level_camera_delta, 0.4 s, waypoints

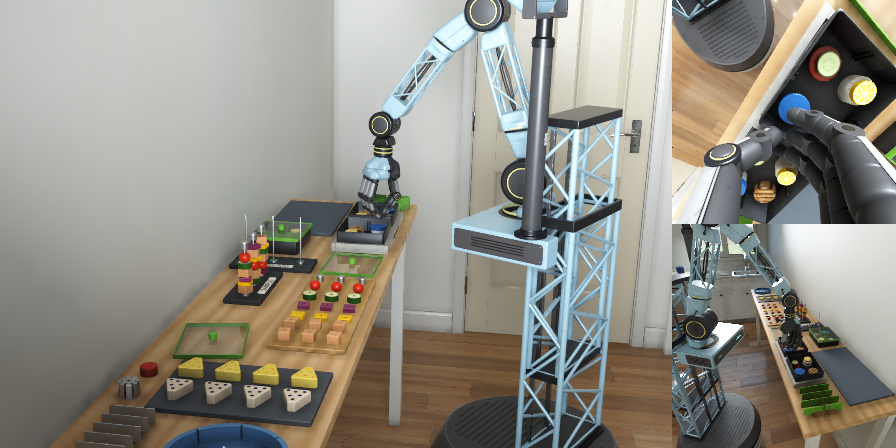R 142 715 2704, -4 100 -1, -93 -4 -37, 4, tips 0 -15 176, 30 12 178, 0 13 178, -30 13 178. Base. Camera 1688, 0 27 96, 100 0 0

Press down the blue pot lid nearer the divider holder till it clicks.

R523495613500483500500t500499500i500500500m500500500r500500500 B500500500
